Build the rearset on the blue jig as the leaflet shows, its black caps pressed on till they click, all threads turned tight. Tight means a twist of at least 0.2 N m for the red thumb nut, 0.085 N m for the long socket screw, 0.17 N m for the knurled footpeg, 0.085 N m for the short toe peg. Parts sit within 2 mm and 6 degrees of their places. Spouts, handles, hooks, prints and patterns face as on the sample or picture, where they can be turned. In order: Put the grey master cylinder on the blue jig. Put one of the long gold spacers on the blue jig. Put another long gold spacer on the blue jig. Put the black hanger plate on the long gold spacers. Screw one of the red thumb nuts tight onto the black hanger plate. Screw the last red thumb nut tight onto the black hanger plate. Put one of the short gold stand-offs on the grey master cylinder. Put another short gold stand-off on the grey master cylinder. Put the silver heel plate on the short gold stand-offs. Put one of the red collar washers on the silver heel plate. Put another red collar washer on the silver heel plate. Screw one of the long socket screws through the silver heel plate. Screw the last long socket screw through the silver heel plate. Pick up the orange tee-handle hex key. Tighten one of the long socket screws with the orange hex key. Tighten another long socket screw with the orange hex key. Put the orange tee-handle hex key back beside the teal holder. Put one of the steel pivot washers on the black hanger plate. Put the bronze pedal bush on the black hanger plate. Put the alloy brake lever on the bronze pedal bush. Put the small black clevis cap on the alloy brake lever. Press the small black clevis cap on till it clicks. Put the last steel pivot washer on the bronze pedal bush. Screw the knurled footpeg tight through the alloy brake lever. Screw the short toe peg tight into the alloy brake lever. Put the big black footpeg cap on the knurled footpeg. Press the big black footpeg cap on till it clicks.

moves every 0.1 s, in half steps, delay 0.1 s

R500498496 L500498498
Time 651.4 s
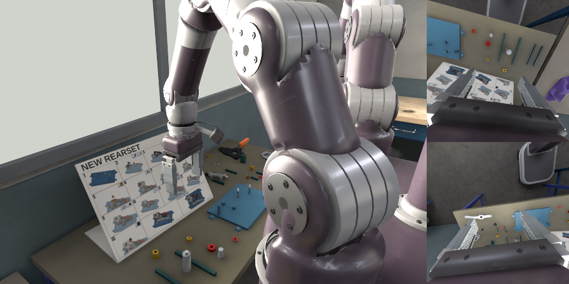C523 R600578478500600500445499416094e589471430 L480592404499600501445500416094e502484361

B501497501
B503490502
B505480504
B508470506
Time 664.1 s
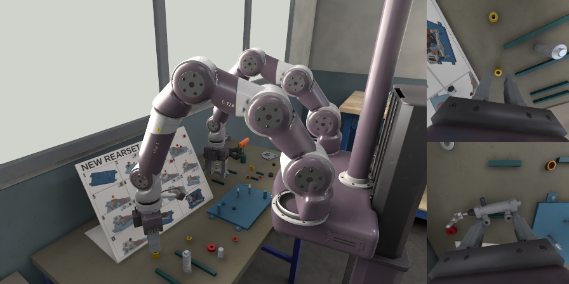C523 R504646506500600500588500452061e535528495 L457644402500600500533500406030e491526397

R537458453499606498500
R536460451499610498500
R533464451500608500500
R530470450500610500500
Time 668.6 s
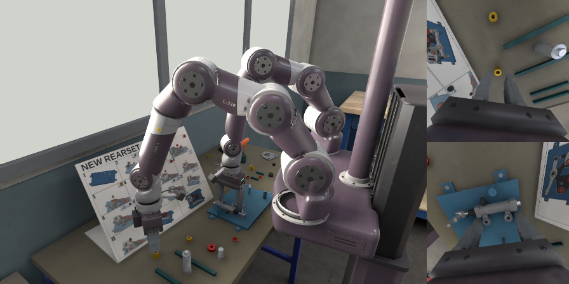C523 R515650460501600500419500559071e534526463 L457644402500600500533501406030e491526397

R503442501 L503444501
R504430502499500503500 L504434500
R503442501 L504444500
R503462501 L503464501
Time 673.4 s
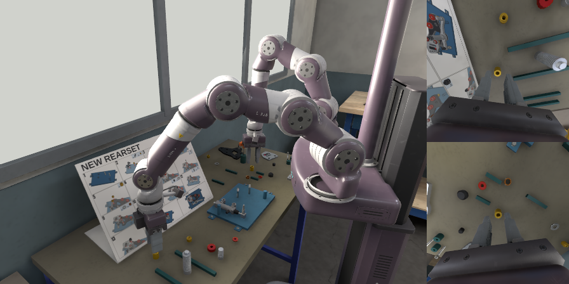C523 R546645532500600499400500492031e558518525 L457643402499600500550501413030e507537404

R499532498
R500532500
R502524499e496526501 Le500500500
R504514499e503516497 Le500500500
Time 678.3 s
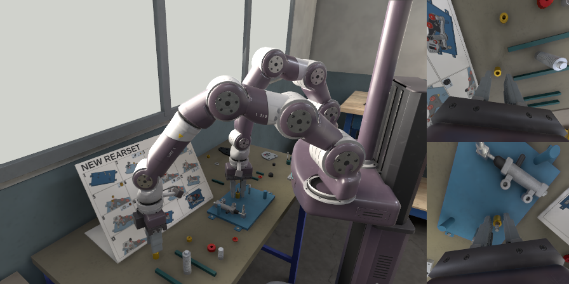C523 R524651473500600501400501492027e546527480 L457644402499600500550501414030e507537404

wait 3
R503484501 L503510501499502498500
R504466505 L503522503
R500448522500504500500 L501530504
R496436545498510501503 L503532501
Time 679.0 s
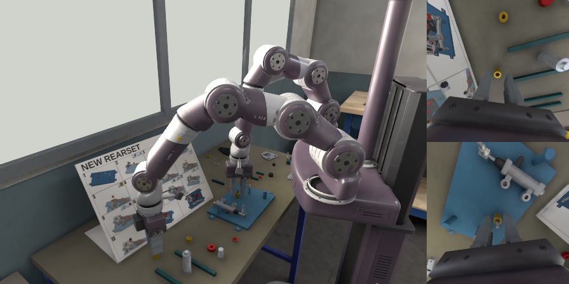C523 R524647473500600501400500492027e548524481 L457646402500600500549500413030e506539404

R493444578498516501500 L503524501
R491460604500520500500 L503514501499500503470
R487470618502522499500
R486474621502524499500 L503500501500500500500
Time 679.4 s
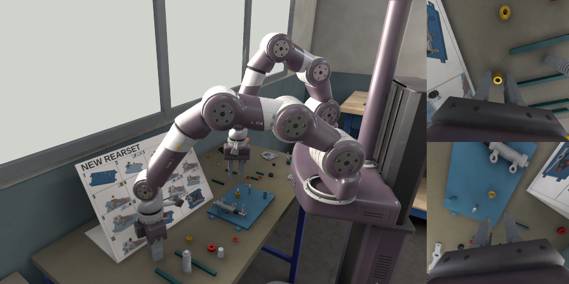C523 R522636488500600499400500502030e553516492 L457652402499600500549500413025e504543404

R486476621502524499500
R486478621502524499503
R489478624502524499500
R493478622502524499500
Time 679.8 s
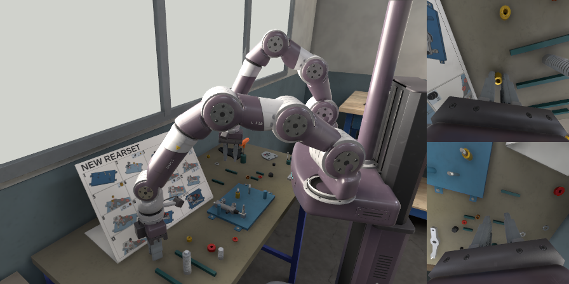C523 R518631514500600499402500520032e555514507 L457652402500600500549500413017e504543404

R498480623502524499500
R501482621502524499503
R512482622504526499500
R525484621504526500500
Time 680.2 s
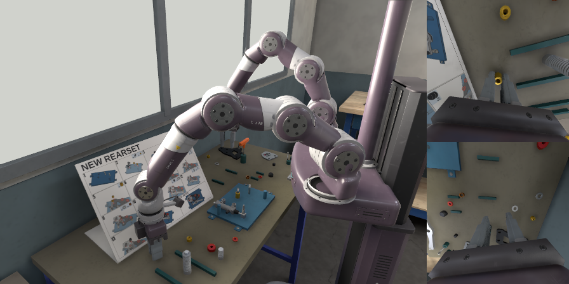C523 R517627539500600498407501537036e557515521 L457652402500600500549500413017e504543404

R546492609503522501500
R565500593502520499500
R571508574502516499500
R563514553502512499500
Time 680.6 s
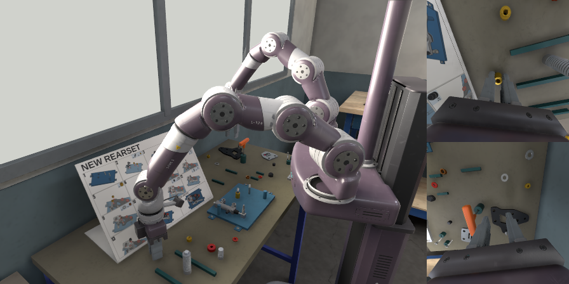C523 R525625563500600498415500552036e562516532 L457652402500600500549500413017e504543404

R543516533502508499500
R524516517
R511508506502502499500
R505502502
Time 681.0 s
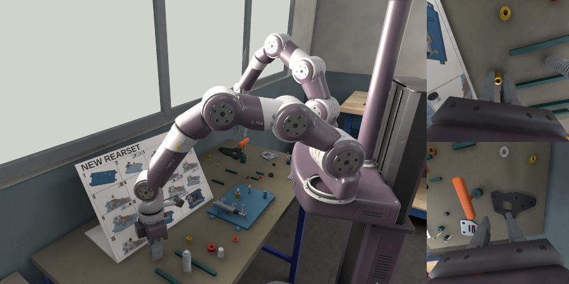C523 R535628571500600499418500557036e566518537 L457652402500600500549500413017e504543404

hold
hold
hold
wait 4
L502482499
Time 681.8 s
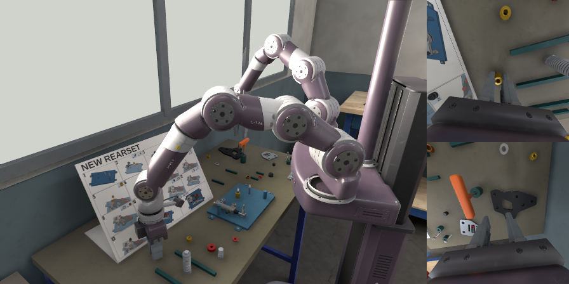C523 R535629571500600499418500558036e566518538 L457652402500600500549500413017e504543404

L504464500
L516442515
L536430533
L561442558
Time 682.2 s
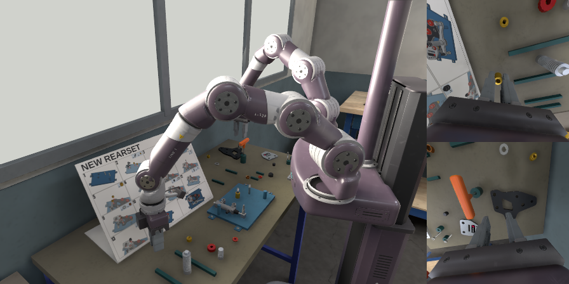C523 R535629571500600499418500558036e566518538 L459643404499600500549500413017e507537405

L581466576
L588484584
L591490587
L593494587
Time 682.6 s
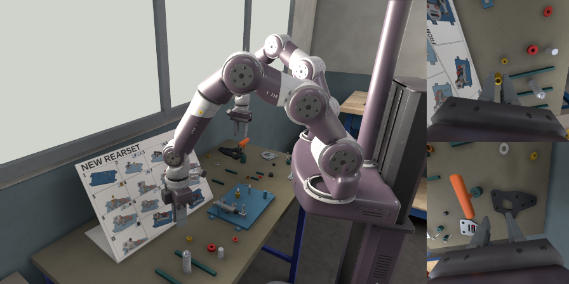C523 R535629571500600499418500558036e566518538 L476637421499600499549500413017e516525414

L593494587
L591494587
L591494587
L593496587
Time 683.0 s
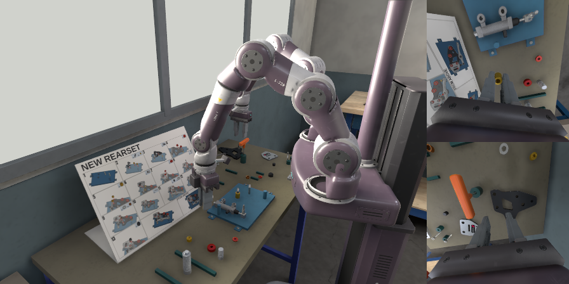C523 R535629571500600499418500558036e566518538 L495636440499600499549500413017e526518426

L590496585
L590494585
L591494587
L590496585
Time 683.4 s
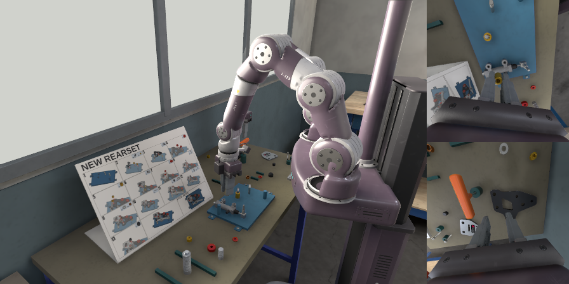C523 R535629571500600499418500558036e566518538 L514635459499600499549500413017e537516437

L585498583
L577502571
L563506557
L543510539
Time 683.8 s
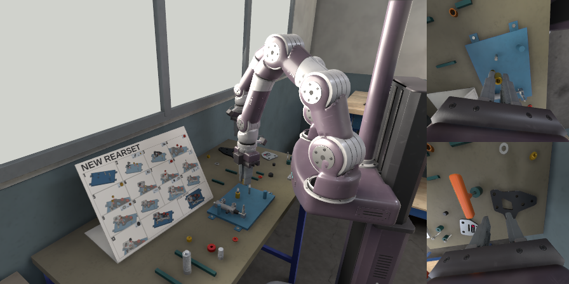C523 R535629571500600499418500558036e566518538 L531635476499600500549500413017e548516448

L524510523502500499500
L512506508
hold
hold
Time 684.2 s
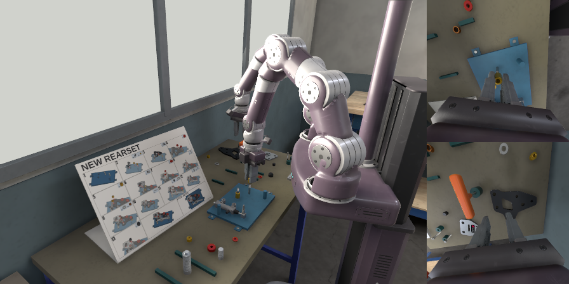C523 R535629571500600499418500558036e566518538 L535637480500600500549500413017e551518452

hold
L499502498
L497506499
L497510499
L499512498
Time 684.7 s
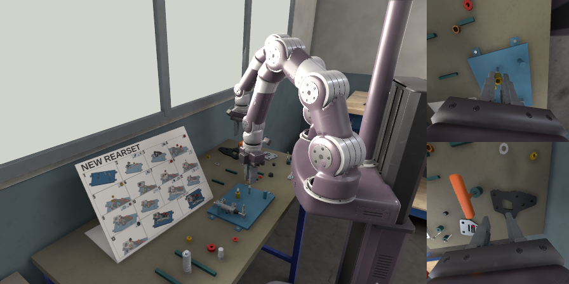C523 R535629571500600499418500558036e566518538 L535638481500600500549500413017e551518453

L501518497
L503522497
L501526497
L501528497
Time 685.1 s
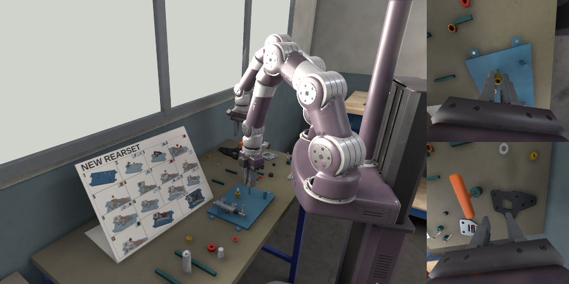C523 R535629571500600499418500558036e566518538 L535642481500600500549500413017e550521455

L501530497
L501528497
L501518497
L501508497
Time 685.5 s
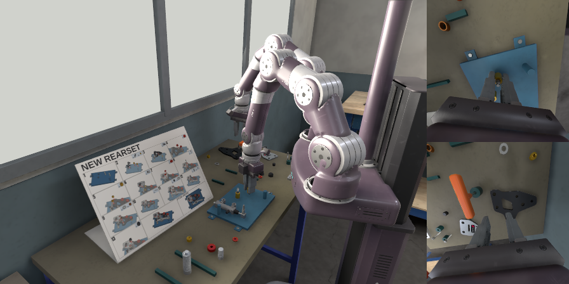C523 R535629571500600499418500558036e566518538 L535649481500600500549500413017e548526458

L502502499
L502500499
hold
hold
L501498497500500500510
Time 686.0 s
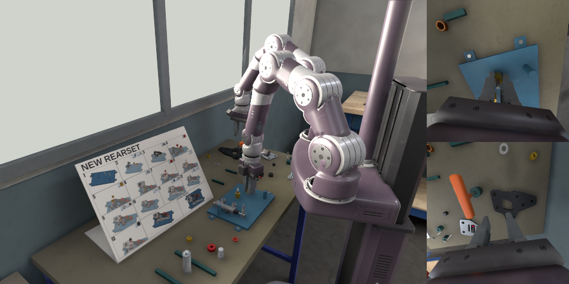C523 R535629571500600499418500558036e566518538 L535650481500600500549500413017e548527459

hold
hold
hold
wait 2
R502502499493500505503 L501484497
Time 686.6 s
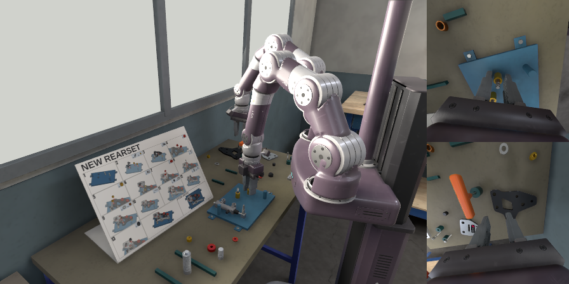C523 R535629571500600499418500558036e566518538 L535650481500600500549500413027e548527459

R505508502485500510504 L499466496
R508526505477498517500 L495444487
R511544506472498521500 L487430471
R508552503479500517500 L470442439
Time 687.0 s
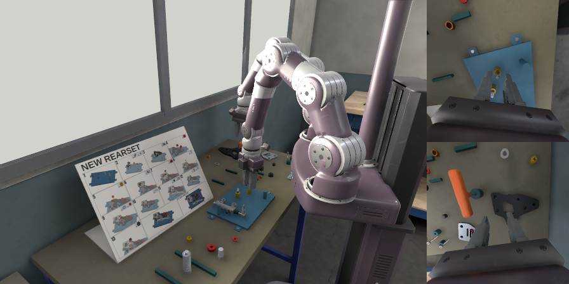C523 R536633572491599486418501557040e568521543 L534641479500600501549501413027e549522455

R503550501489500511500 L454464408
R499536498 L446480392
R501520497 L446486388
R503508497 L447490390
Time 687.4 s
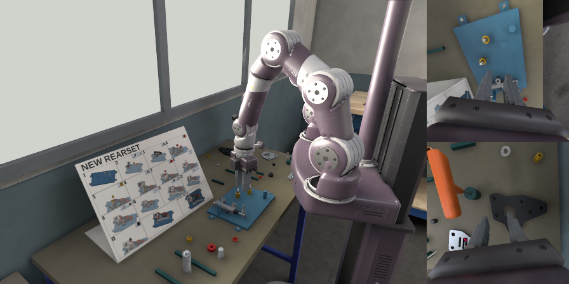C523 R536643573485596478418500557040e568530551 L524633460500600501549501413027e545513441

L447492390
L448492391
L445492390
L445492388
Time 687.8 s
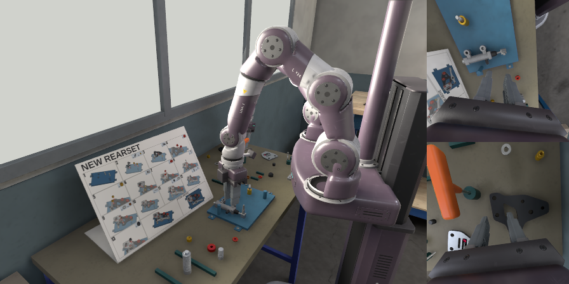C523 R537644573484596478418500557040e568531552 L512632437500600501549501413027e539511426

L445492390
L448494391
L450496397
L458500411
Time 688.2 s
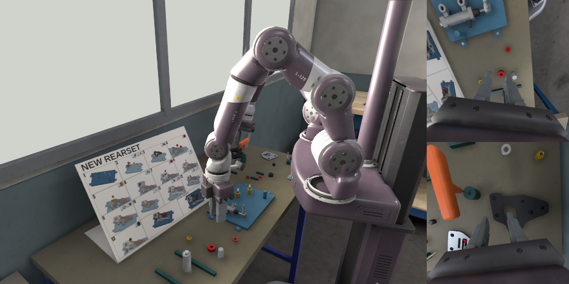C523 R537644573484596478418500557040e568531552 L501630414500600501549501413027e533511412

L464504428
L476508449
L487510471
L494506485
